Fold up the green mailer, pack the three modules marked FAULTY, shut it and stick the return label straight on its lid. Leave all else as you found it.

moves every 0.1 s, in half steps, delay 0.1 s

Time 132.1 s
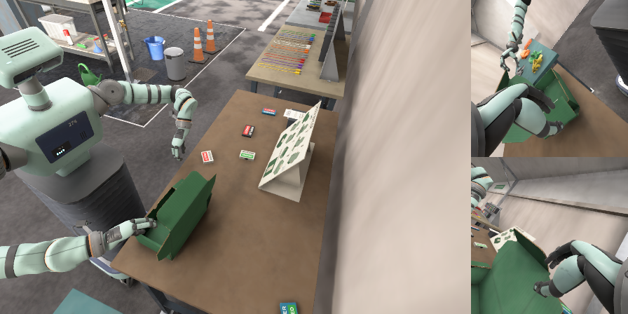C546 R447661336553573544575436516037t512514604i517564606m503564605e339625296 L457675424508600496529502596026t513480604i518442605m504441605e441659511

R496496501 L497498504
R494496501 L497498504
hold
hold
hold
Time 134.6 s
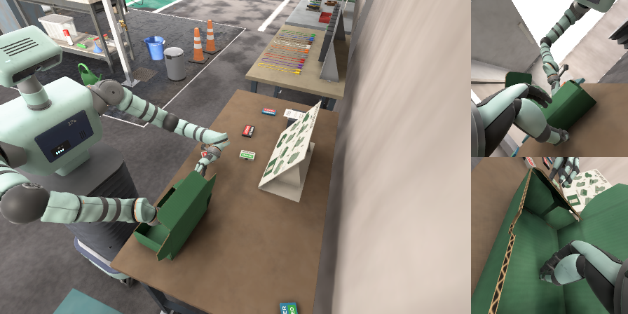C546 R453717365504599486588503547000t512535604i517541605m503541605e387623330 L474703417473574439530567568056t513495604i518426605m504426605e431688491

Rt506532480i498479488 L498496498
hold
R491512496t507528482 L491494486
R491514496 L479494461498500502500
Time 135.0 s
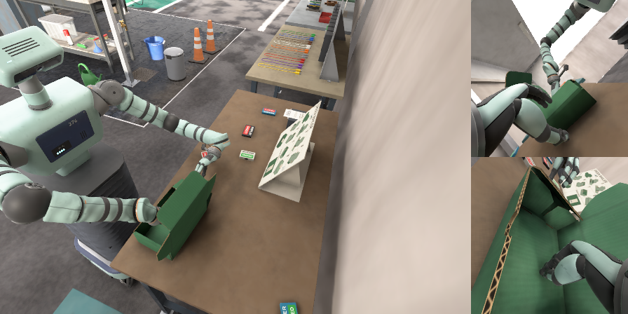C546 R454718366504599487588502547000t511539602i517537604m503540604e387623331 L474703416473574439530567568056t513495604i518426605m504426605e431688491

R493516496 L472494445496500501500
L474496448496500501500
L478496455
Ri498484490 L480494459504500499500
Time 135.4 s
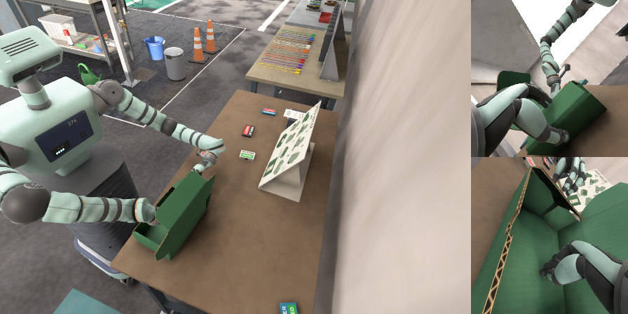C546 R453718366504599487588502547000t510539602i517535603m503540604e387623330 L468703406472572437529569566056t513495604i518426605m504426605e430691487

L481492462511500494500
L481488462518498491500
L481488462522498490500
L483490464525500489500
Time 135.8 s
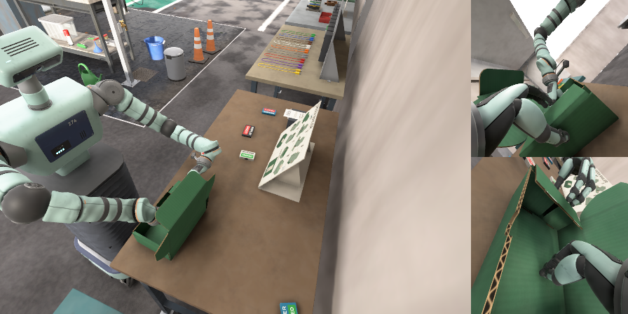C546 R453718366504599487588503547000t510540602i517535603m503540604e387623331 L464702398476580445532560573057t513496604i518426605m504426605e430691484

L486494471525500489500
L491502482522500490500t500498500
L495504493516500493500
L498500498t500497500
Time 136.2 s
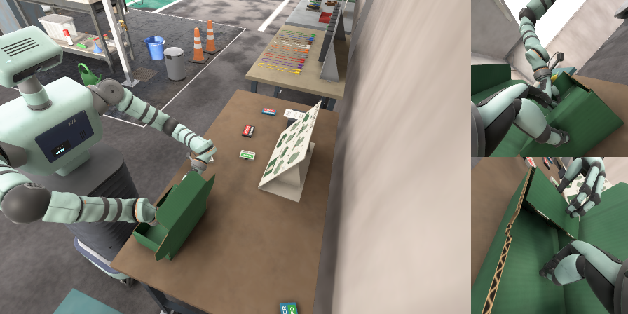C546 R453718366504599487588503547000t510540602i517535603m503540604e387623331 L462702393483590460536544582058t513497604i518426605m504426605e434688482

L500498498502500500500
hold
L498498498
L495500495507502497500i500505500m500505500
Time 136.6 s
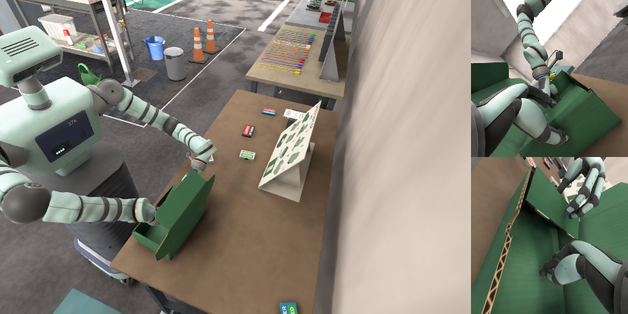C546 R453718366504599487588503547000t510540602i517535603m503540604e387623331 L463702394483591461536542583057t513496604i518426605m504426605e435687482

L489504492520502490500t500499500
L489514492529500487500i500505500m500505500
L495524495527500489500i500505500m500505500
L500526500518500493500i500505500m500501500
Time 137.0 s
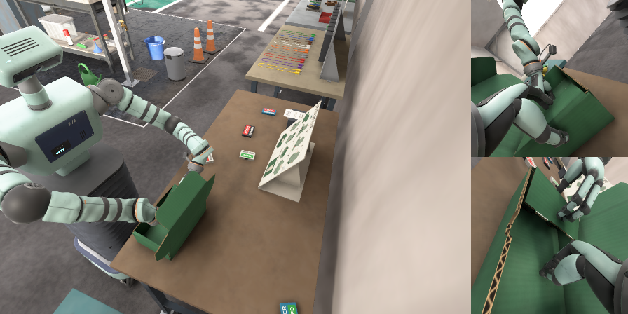C546 R453718366504599487588503547000t510540602i517535603m503540604e387623331 L461705393489597476539526588052t512496604i518431605m504431605e437684481

L502524502509500496500i500505500m500499500
L502520502505502497500i500505500e495510493
L501514504t500491500m500503500
L501510504
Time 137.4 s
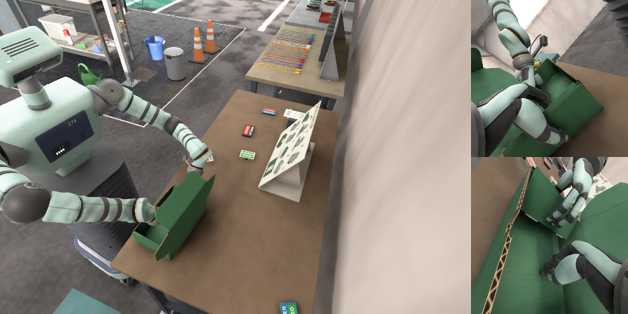C546 R453718366504599487588503547000t510540602i517535603m503540604e387623331 L462710394492598483541519589048t513495604i517436605m504432605e438684480

L501510504502500498500t500492500i500503499m500504500
L501508504t500494500i500505499m500504500
L503506505t500495500i500505499m500504500
L503504505502500500500t500495500i500505500m500504500
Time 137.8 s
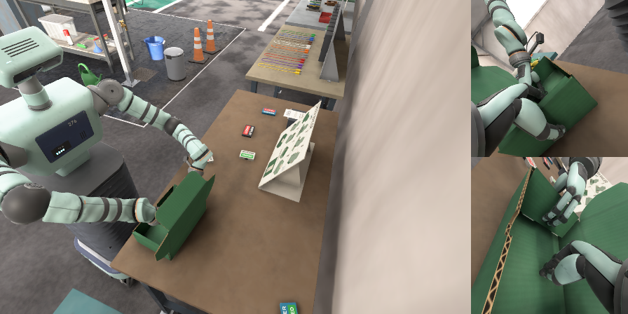C546 R453718366504599487588503547000t510540602i517535603m503540604e387623330 L462712395493598484541518590035t513486604i517439605m504437605e437685481

L501504504t500495500i500506500m500504500
L501504504502502498500t501494499i500507499m500504499
L503502505t501493499i500508499m500505500
L501500504498500498500t500492498i500508498m500505499
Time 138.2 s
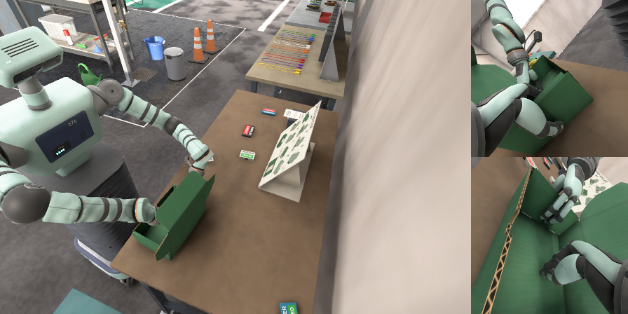C546 R453718366504599487588503547000t510540602i517535603m503540604e387623331 L463714396493599485541517590024t513479604i517444605m504442604e437685481

L499500504492498498500t500492498i500508498m500505499
L499498506488498500500t500492498i500508498m500505499
L499496506486500499500t501492498i500507498
L499498504484498499500t501492498i500507499m500504500
